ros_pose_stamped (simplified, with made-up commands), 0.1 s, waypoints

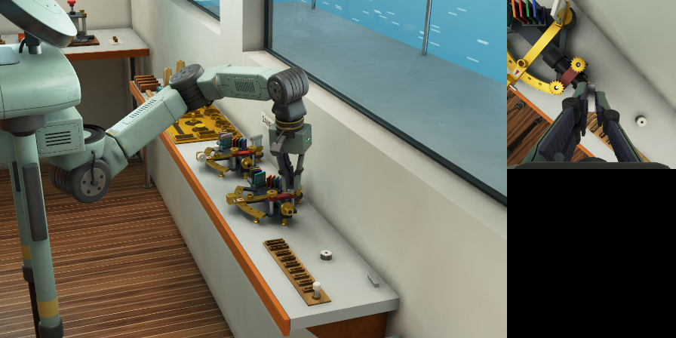R 672 -229 124, 13 11 -98, 63 -78 0, 10. Base. Camera -29 -1547 776, 38 84 -38, 91 -41 1
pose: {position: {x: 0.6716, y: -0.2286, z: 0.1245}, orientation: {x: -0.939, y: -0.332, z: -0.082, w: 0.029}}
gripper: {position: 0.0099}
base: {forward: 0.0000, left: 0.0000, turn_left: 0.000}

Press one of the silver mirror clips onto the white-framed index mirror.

pose: {position: {x: 0.7163, y: -0.1484, z: 0.1244}, orientation: {x: -0.973, y: -0.213, z: -0.084, w: 0.021}}
gripper: {position: 0.0000}
